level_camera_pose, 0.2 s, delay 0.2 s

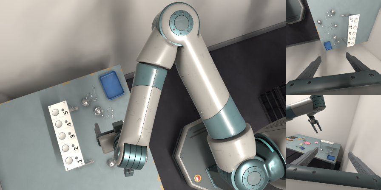R 261 824 621, -81 26 -53, -54 1 84, 128. L -102 899 102, -27 87 41, -93 -14 -33, 106. Camera 1349, 0 98 21, 100 0 0
R565706405419526447446501584128 L474725275473587541407486467106

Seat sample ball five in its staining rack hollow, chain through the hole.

L471752266471594517405473486084
